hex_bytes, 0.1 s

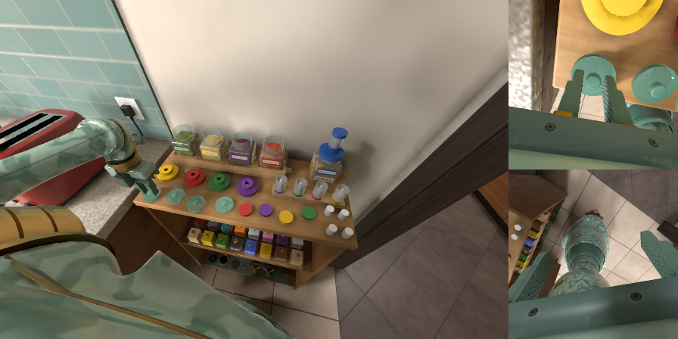R 404 139 -38, 1 100 0, 55 -1 -83, 110. L -327 437 304, -1 100 0, 98 1 -19, 25. Base. Head 27 48. Camera 463, 0 74 67, 100 0 0

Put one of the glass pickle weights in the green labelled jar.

8008008008008008000007F9801806800800800C6E800800800800800
